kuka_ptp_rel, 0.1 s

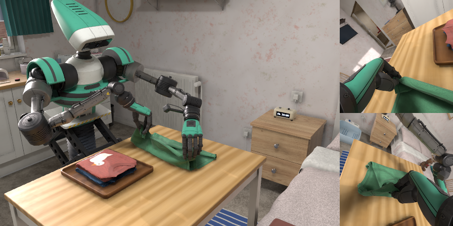R joints 72 37 -59 121 63 -77 11, 453 -1 96, 4 -5 -100, 49 87 -3, 0, tips 16 41 125, 22 54 127, 3 49 126, -13 47 121, -28 50 110. L joints 83 16 -65 57 85 -47 -26, 705 -20 64, 13 -21 -97, -58 78 -25, 0, tips 11 -45 122, 22 -51 126, 4 -51 127, -13 -47 122, -28 -49 109. Torso joints 170. Base. Camera 1339 -851 604, -61 71 -33, 76 65 -2

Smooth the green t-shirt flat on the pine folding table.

R: PTP_REL {A1 0.14, A2 -1.05, A3 -1.02, A4 -0.59, A5 -1.31, A6 -0.43, A7 0.40}
L: PTP_REL {A1 -0.94, A2 0.74, A3 0.86, A4 0.30, A5 0.84, A6 0.59, A7 -1.65}
